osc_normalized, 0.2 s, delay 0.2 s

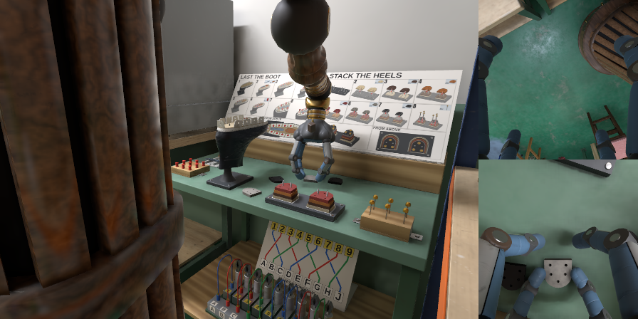R 606 -285 28, -26 1 -97, 72 67 -18, 61, tips 0 -39 179, 41 0 179, 0 41 179, -41 -1 179. L 348 353 277, 0 0 -100, 0 -100 0, 195, tips 0 110 179, 110 0 179, 0 -110 179, -110 0 179. Base. Camera -295 -320 321, 92 29 -27, 30 -96 0

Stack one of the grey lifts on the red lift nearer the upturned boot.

[0.000, 0.000, 0.000, 0.000, 0.000, 0.000, 0.69, 0.000, 0.005, -0.003, -0.008, 0.000, -0.002, 0.000, -0.007, -0.001, 0.005, 0.000, -0.001, 0.000, 0.000, 0.000, 0.000, 0.000, 0.000, -1.00, 0.000, 0.000, 0.000, 0.000, 0.000, 0.000, 0.000, 0.000, 0.000, 0.000, 0.000, 0.000, 0.000, 0.000, 0.000]
